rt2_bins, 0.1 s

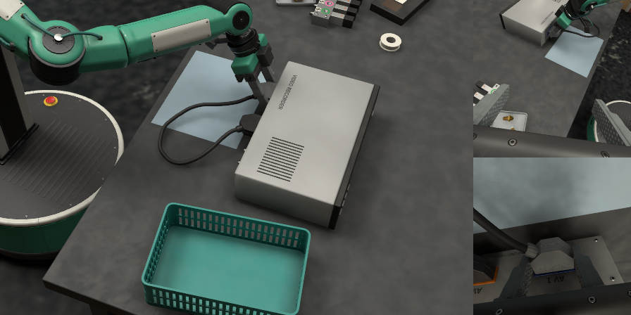R 771 28 56, 45 4 -89, -9 100 0, 51. L 570 409 303, 36 -68 -65, -90 -44 -4, 110. Camera 1108 -972 1096, -24 59 -78, 91 42 4

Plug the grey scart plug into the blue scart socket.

0 128 128 128 129 128 128 70 128 128 128 128 128 128 0
